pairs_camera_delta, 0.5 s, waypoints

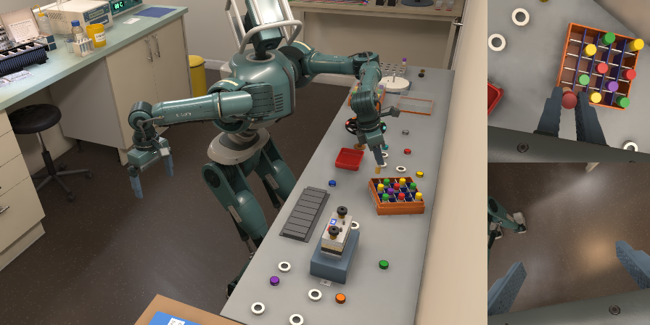R -250 56 1254, 5 83 55, -58 47 -67, 110. L 425 -13 1407, 37 77 51, -1 55 -83, 17. Base. Camera 915, -5 -83 -55

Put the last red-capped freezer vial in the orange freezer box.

L: position x=+1 y=+31 z=+21 grip=-5 | base forward=+0 left=+0 turn_left=+0.0
